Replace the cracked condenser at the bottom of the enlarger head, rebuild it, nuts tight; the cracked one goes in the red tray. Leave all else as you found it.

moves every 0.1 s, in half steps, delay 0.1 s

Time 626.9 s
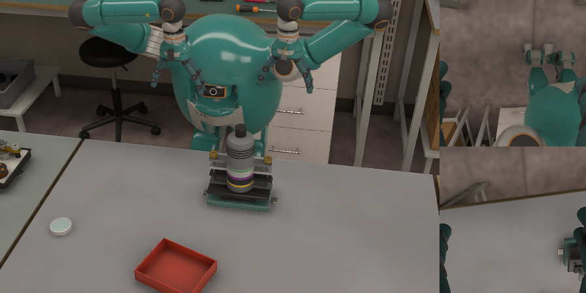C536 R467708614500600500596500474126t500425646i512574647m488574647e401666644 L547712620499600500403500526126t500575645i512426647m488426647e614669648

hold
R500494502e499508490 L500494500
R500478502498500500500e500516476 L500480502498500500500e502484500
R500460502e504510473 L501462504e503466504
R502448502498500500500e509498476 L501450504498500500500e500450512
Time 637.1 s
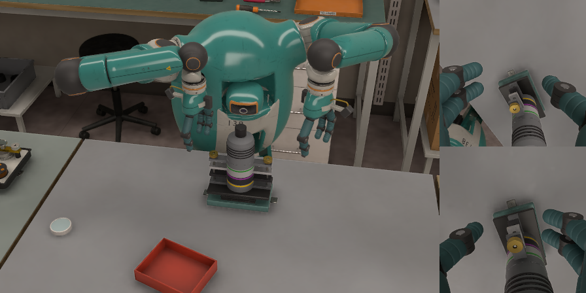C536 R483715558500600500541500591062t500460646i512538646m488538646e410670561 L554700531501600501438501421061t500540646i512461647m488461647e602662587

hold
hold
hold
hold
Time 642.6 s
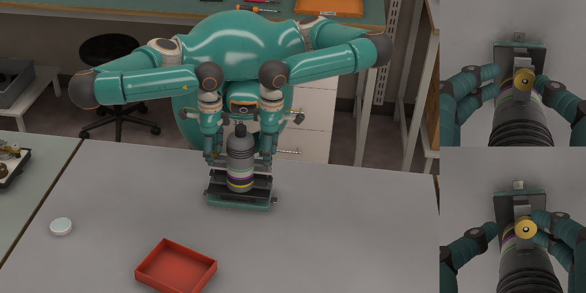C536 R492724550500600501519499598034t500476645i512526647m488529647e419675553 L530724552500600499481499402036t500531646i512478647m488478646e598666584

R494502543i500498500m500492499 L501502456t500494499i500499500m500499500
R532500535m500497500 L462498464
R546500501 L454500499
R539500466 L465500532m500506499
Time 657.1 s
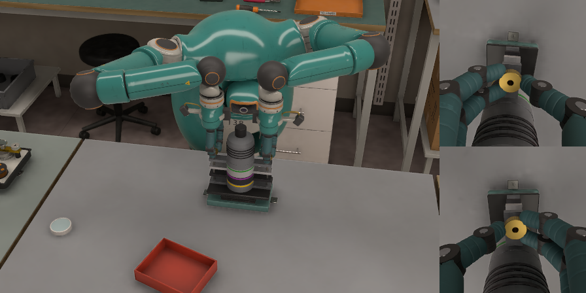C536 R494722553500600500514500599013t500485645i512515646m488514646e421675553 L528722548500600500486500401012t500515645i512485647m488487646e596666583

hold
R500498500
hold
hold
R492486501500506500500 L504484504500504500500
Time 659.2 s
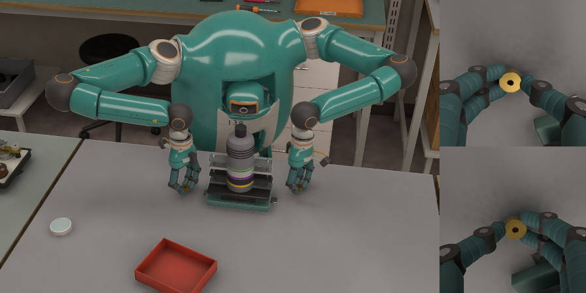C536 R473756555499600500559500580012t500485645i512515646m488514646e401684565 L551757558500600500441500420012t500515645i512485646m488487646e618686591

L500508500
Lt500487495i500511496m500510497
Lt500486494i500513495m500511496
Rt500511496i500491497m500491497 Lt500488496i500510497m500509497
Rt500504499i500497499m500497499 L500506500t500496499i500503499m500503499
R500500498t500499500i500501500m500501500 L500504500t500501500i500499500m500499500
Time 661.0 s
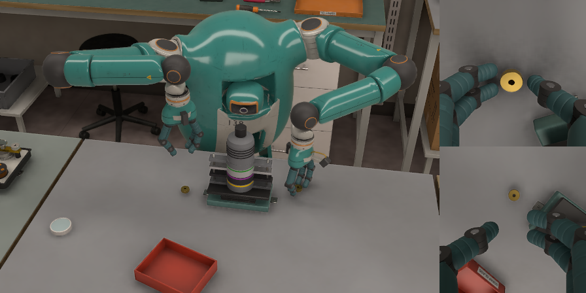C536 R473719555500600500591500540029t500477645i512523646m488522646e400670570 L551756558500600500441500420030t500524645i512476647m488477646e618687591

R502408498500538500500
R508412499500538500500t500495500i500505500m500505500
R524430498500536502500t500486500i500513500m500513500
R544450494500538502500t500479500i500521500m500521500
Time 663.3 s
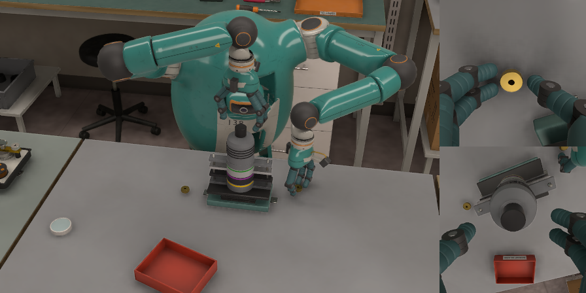C536 R512696550500600500588500453078t500452645i512547647m488547647e440656552 L551756558500600500441500420030t500524645i512476647m488477646e618687591

R500570500
R500576500
R498564500
R500544500 Li500500499
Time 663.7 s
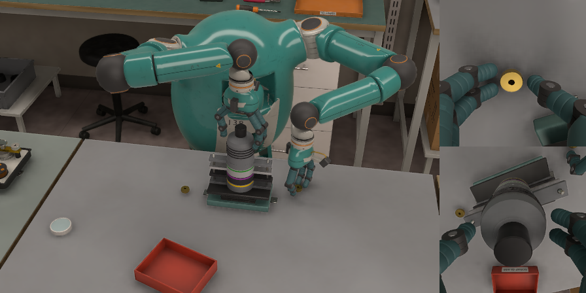C536 R512711550499600500588501453078t500452645i512547647m488547647e439662550 L551757558500600500441500420030t500524645i512476647m488477646e618687591

R500522500
hold
Li500501500
Rt500505500i500496500m500496500 Li500501501
Rt500513500i500488500m500488500
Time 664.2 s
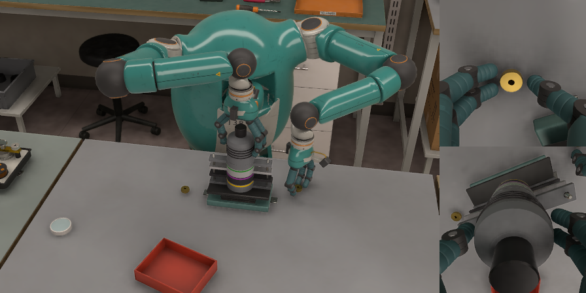C536 R512715550499600500588500453078t500452645i512547647m488547647e438665549 L551757558500600500441500420029t500524645i512477646m488477646e618687591

Ri500488500
Rt500503500i500498500m500498500
Rt500512498i500492499m500492499
Rt500523496i500483498m500484498
Rt500528493i500478496m500479496
hold
Rt500529493i500476496m500477496
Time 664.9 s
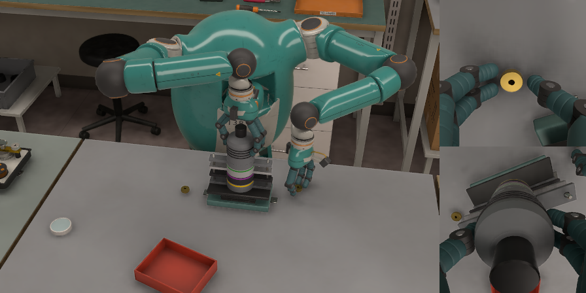C536 R511715550499600500588500453063t500460645i512541647m488540647e438665549 L551757558500600500441500420029t500524645i512477647m488477646e618687591

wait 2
R500484500
R500470500
R500466498
R500470500
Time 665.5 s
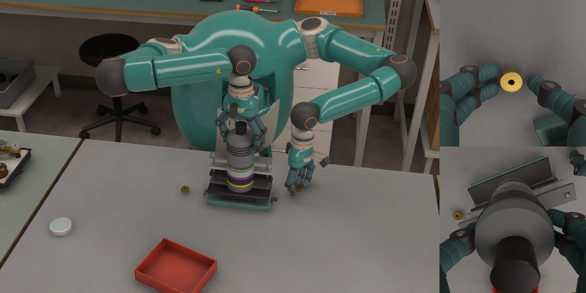C536 R511712550500600500588500453062t500461645i512541647m488540647e438664549 L551756558500600500441500420029t500524645i512477647m488477646e618687591

R500480500
Re498490504
hold
Li500499500
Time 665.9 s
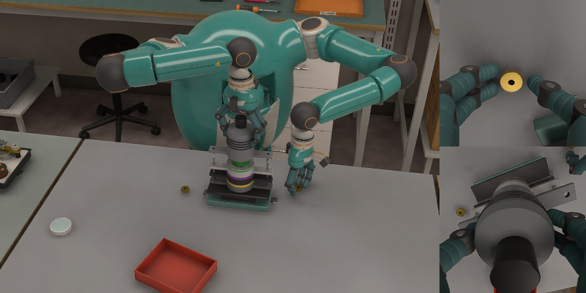C536 R511708550500600500588500453062t500461645i512541647m488540647e438661550 L551757558500600500441500420029t500524645i512477647m488477646e618687591

R500496500
R491482495
R477470488 L500496500500502500500
R447478475 L500478502500506500500
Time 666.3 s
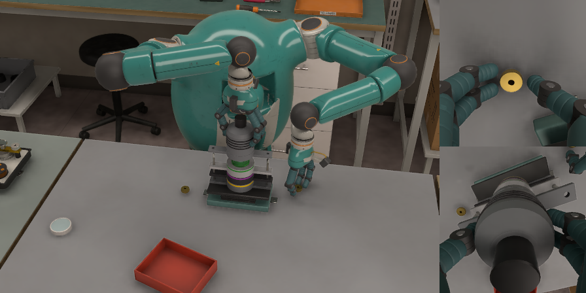C536 R511707550499600500588500453062t500461645i512541647m488540647e438661550 L551757558500600500441500420029t500524645i512477646m488477646e618687591

R421496460 L500454500500512500500
R405514452 L498426498500520500500
R403526452 L496406498500526500500i500501500
R403532454e422518538 L492398499500528500500
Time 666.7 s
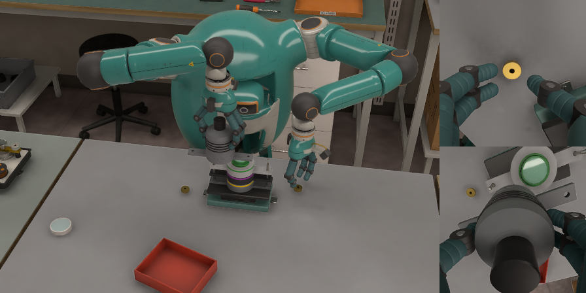C536 R498705544500600500588500453062t500461645i512541647m488540647e424663555 L551750558500600500435500424029t500524645i512477647m488477646e618682592

R407536453 L486398499500530502500t500505500i500496500m500495500
R409542453 L476402498500534502500t500513500i500487500m500487500
R411548455 L463410496500536500500t500521500i500479500m500479500
R417560458 L447430491500536500500t500520500i500480500m500480500
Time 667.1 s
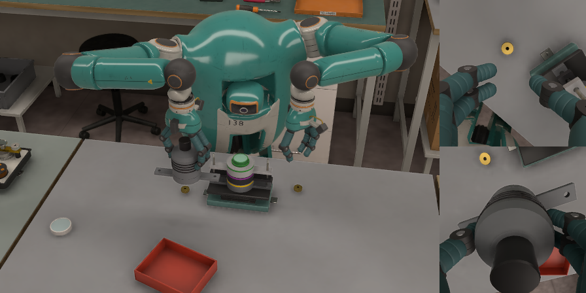C536 R474714532500600500588500453062t500461645i512541647m488540647e408668563 L548725557499600500418499443038t500528646i512473647m488473646e616671592

R424572464 L431450489500536500500i500486500e435470473
R441586470500502500500 L414478487500534500500
R456592478 L404502486500530500500
R475586489 L402518486500528500500
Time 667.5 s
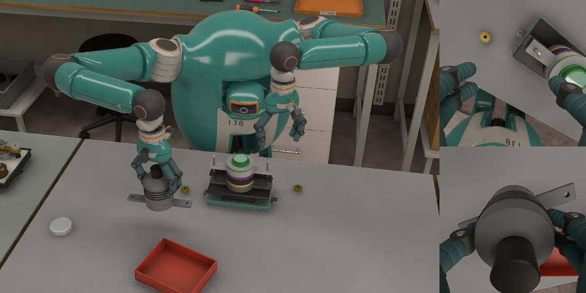C536 R458730524500600500588501453062t500461645i512541647m488540647e399673569 L533714555500600500406500467076t500547646i512454647m488454647e602665586

R491568495 L408522487498526500500
R500544500 L429522491498520502500
R500526502 L455520493500514502500
L479512496500508500500
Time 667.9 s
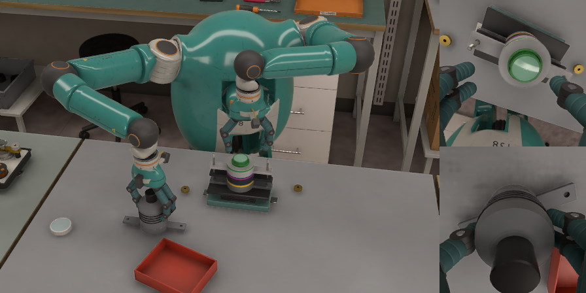C536 R454745522499600500588501453062t500461645i512541647m488540647e398678569 L514718553500600500401500485077t500548646i512453647m488453647e584668580

R502502500
hold
hold
Rt500522495i500481497m500482497 L502514500
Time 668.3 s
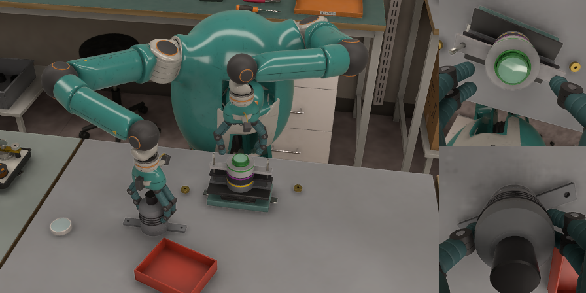C536 R454746522499600500588501453062t500461645i512541647m488540647e398678569 L511720552500600500401500489077t500548646i512453647m488453647e582669579

Rt500507499i500494499m500494499 L502530500
R500500502t500499500i500501500m500501500 L502540498500498500500
Rt500498500i500502500m500502500 L502542500
Rt500497500i500503500m500503500 L500534500
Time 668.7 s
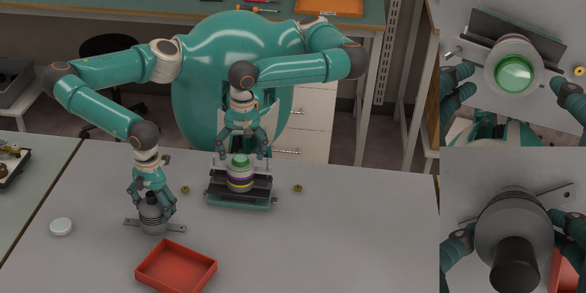C536 R454746523499600500588501453065t500459645i512542646m488541646e398678569 L512725552500600500401500488077t500548646i512453647m488453647e583672578

Rt500496500i500504500m500504500 L500524500
Rt500492500i500506500m500506500 L500512500
Rt500494500i500504500m500504500 L500504500
Ri500502500
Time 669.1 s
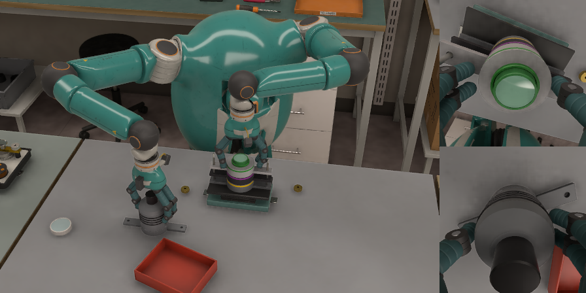C536 R454746523499600500588501453074t500455645i512546647m488545647e398678569 L512731552500600500401500488077t500548646i512453647m488453647e583675578

Rt500499500 Lt500491500i500508500m500509500
Lt500488500i500512500m500512500
Lt500489500m500512500
Lt500497500i500501500m500501500
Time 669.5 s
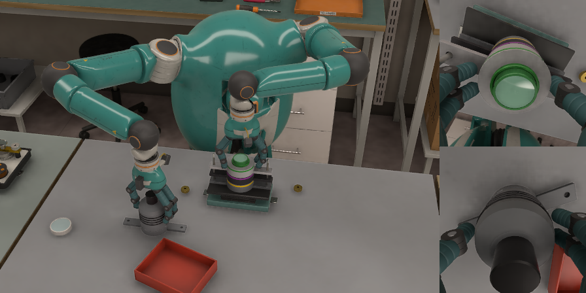C536 R454746523499600500588501453079t500451645i512548647m488547646e398678569 L512731552500600500401500488067t500543646i512458647m488459647e583675578

Lt500486498i500507499m500509499
Lt500475494i500516497m500517497
Lt500472494i500518497m500519497
Lt500470493i500522496m500523496
Lt500470493i500523496
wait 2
L500486500
L500470500
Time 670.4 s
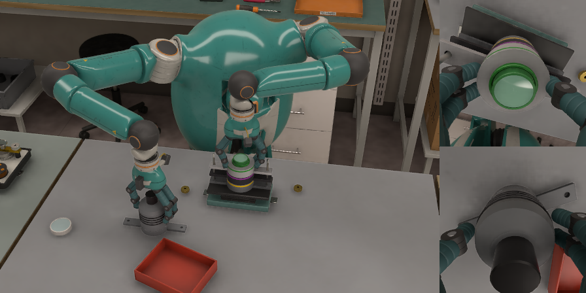C536 R454746523499600500588501453079t500451645i512548647m488547646e398678569 L511731552500600500401500488062t500540645i512461647m488462646e583675578

L500454500
L500448500
L500454500
L500466500
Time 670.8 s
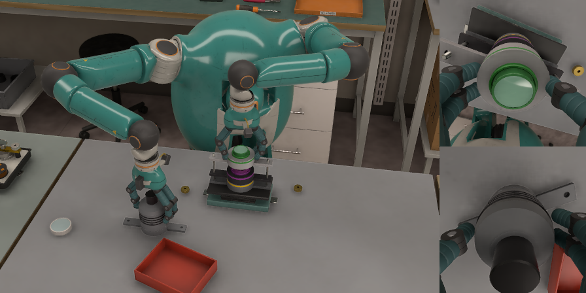C536 R454746523499600500588501453079t500451645i512548647m488547646e398678569 L511722552500600500401500488062t500540645i512461647m488462647e582670579

L500484500
L500494500
hold
hold
L516484498
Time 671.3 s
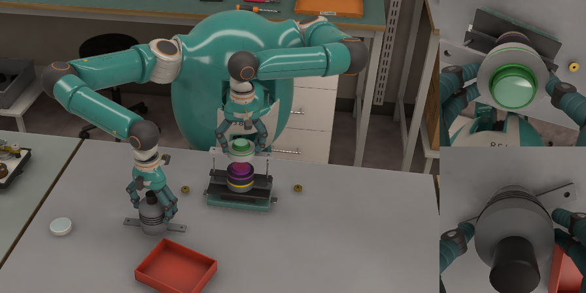C536 R454746523499600500588501453079t500451645i512548647m488547646e398678569 L512718552500600500401500488061t500540645i512461647m488462647e582668579

R500494500 L538470494500500502500
R500472500e500484504 L569468487502500502500
R502448500 L595478482
R504420500 L608486479502500500500
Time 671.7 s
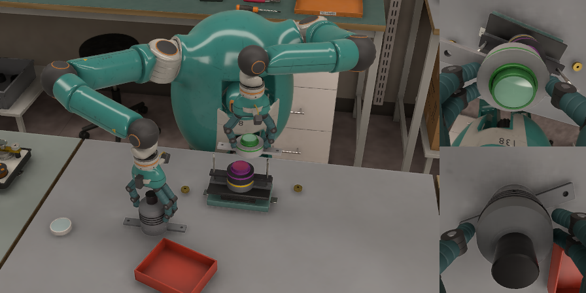C536 R454744523499600500588501453079t500451645i512548647m488547646e398677570 L519713551500600501401500488061t500540645i512461647m488462647e588666581

R513402505t500501500i500499500 L610492479502498502500
R534404517 L608504479504498502500
R559420530 L606520479
R583450540 L595546482502500500500e559524526
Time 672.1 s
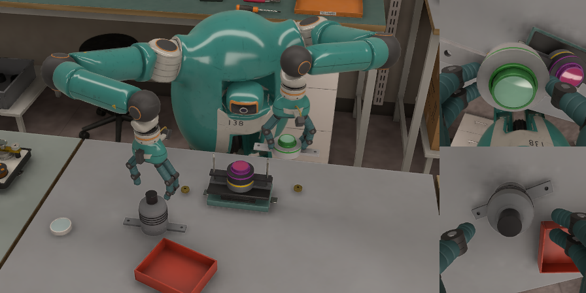C536 R458725524500600500588500453079t500452645i512547647m488547646e400672570 L543711546498600503401499487061t500540645i512461647m488462647e605669586

R595478546 L581570486
R600492550e558488456 L561588488502498500500
R600498550e564486457 L543600492
R602500550 L526606495
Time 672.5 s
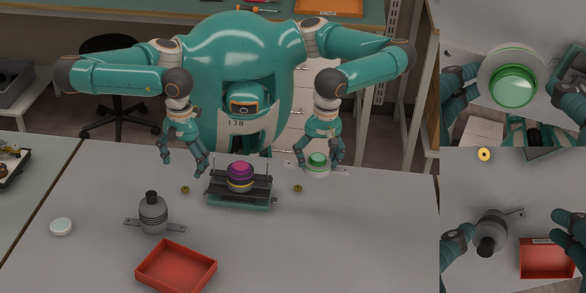C536 R478717534499600500588501453078t500452645i512547647m488547646e410669561 L561726542498600505401499486061t500540645i512461647m488462647e617677591

R602498550500498498500 L514602497
R600504550 L506594499
R593504547 L502570500500500498500
R574506537e568492477 L498544500
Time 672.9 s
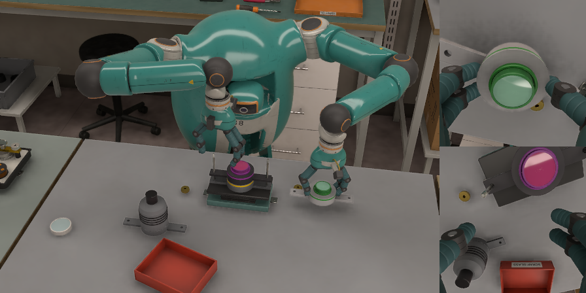C536 R500718545499600500588500453078t500452645i512547647m488547646e427667552 L565748541498600505401499486061t500540645i512461647m488462647e620688592

R549508525e547494487 L498526502
R523506512 L498510500
hold
R500502500
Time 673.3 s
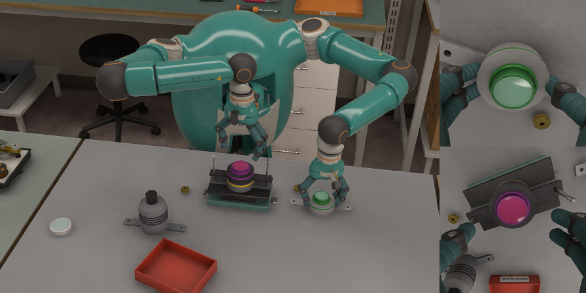C536 R512718550500600500588500453078t500452645i512547647m488547646e438666548 L565754541499600505401500486061t500540645i512461646m488462647e619691591

hold
R500504500 L500504502t500478495i500517497m500517497
R498520498 Lt500492499i500506499m500506499
R498542496 L500502500t500501500i500499500m500499500
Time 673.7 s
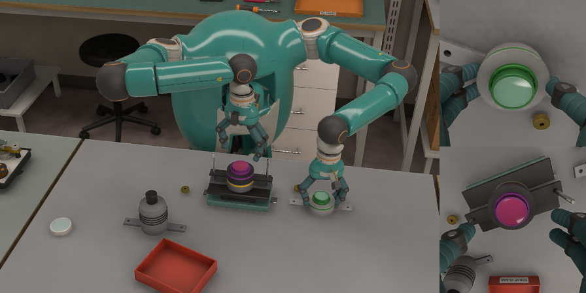C536 R512720550500600500588500453078t500452645i512547647m488547646e438667548 L565754541499600505401500486062t500540645i512461646m488462646e619691592

R500560498 L500500500t500502500i500498500m500498500
R500568500 Lt500503500i500497500m500497500
R500556500 Lt500504500i500496500m500496500
R500538500 Lt500506500i500493500m500493500
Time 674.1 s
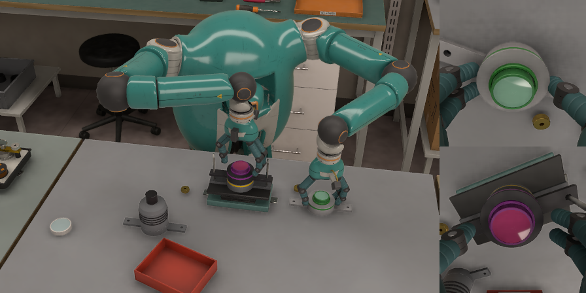C536 R512733550500600500588500453078t500452645i512547647m488547646e438673546 L565754541499600505401499486068t500543645i512458646m488459646e619691591

R500520500 Li500493500
Lt500502500i500496500m500497500
Lm500499500
Rt500504500i500496500m500496500 Li500501500
Rt500512500i500488500m500488500
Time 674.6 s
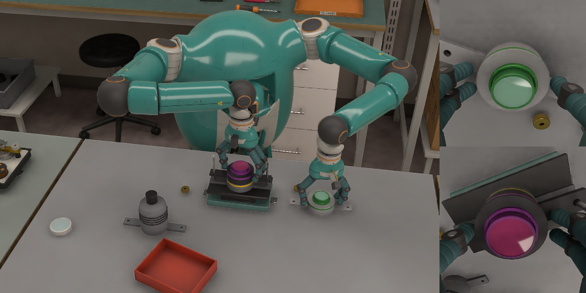C536 R512736550500600500588500453078t500452645i512547647m488547646e438676546 L565754541499600505401499486078t500548645i512452646m488453646e619691592

Ri500488500m500488500
Rt500502500i500495500m500495500
Rt500509499i500495499m500496499
Rt500520497i500487498m500488498
Rt500529494i500480497m500481497
Ri500480497
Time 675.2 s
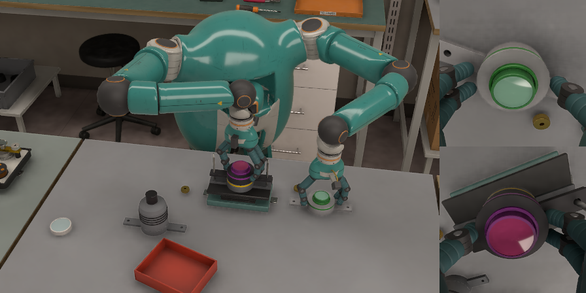C536 R512736550500600500588500453064t500459645i512540646m488539646e438675546 L565754541499600505401499486077t500548645i512453646m488453646e619691592

Rt500530492i500476495m500478496
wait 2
R500478500
R500454500
R500432500e499460510
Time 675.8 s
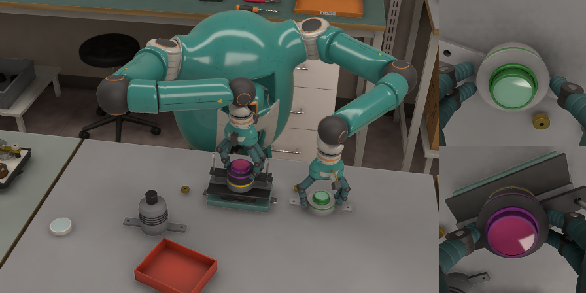C536 R512733550500600500588500453062t500460645i512540646m488538646e438675546 L564754541499600505401499486077t500548645i512453646m488453646e619691591

R500426500
R500432500
R500450500
R500474500
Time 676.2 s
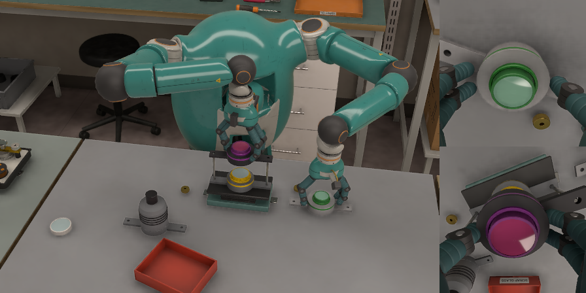C536 R512719550500600500588500453062t500460645i512540646m488538646e438667548 L565754541499600505401499486077t500548645i512453646m488453646e620691591

hold
hold
hold
R482494498
R457488496 L500496500
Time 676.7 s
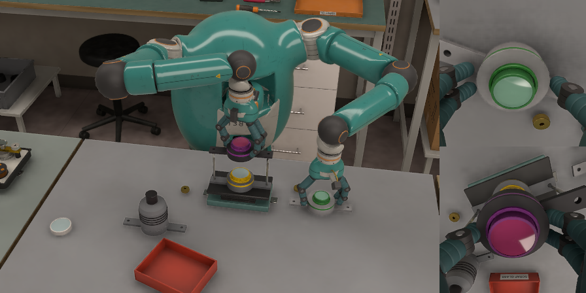C536 R512717550500600500588500453062t500460645i512540646m488538646e438666548 L565754541499600505401499486077t500548645i512453646m488453646e620691591

R429488495 L498476500
R409490495500502502500 L498450500
R397492495498502502500e406498548 L494422501
R395496493e405498558 L488404503
